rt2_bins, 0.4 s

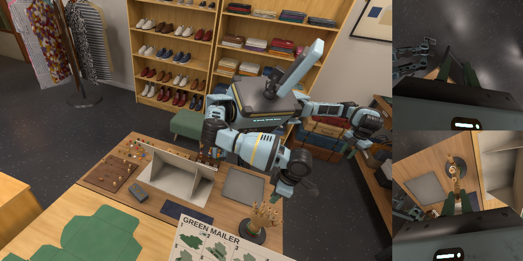R 564 -189 1080, -4 -4 -100, 76 -65 0, 15. L 383 393 1056, 1 0 -100, 99 11 1, 32. Base. Camera 891 -645 1703, -76 25 -60, 24 96 10

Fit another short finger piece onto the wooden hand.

0 130 138 112 127 129 134 255 128 128 128 128 128 128 181 128 128 128
